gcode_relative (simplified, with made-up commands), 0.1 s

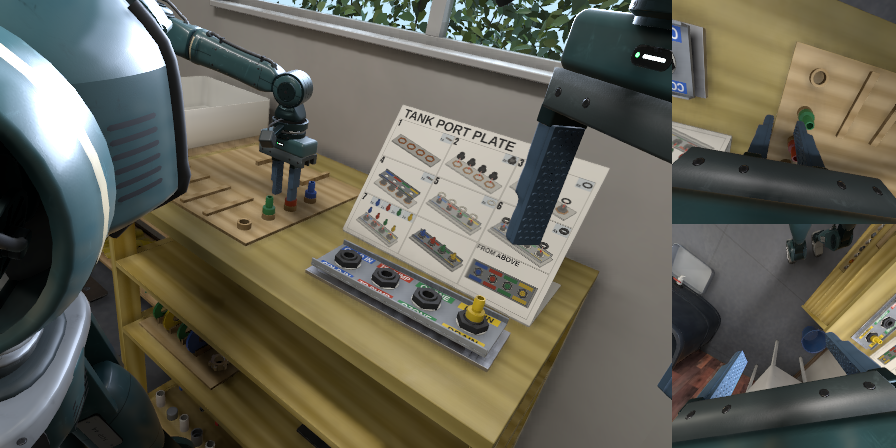R 383 -290 1225, 0 0 -100, 0 100 0, 110. L 326 415 947, 1 0 -100, -67 74 0, 30. Base. Camera 198 -449 1341, 24 85 -46, 97 -20 13

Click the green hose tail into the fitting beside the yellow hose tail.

T2 G91 G1 X-6.4 Y8.1 Z-1.3
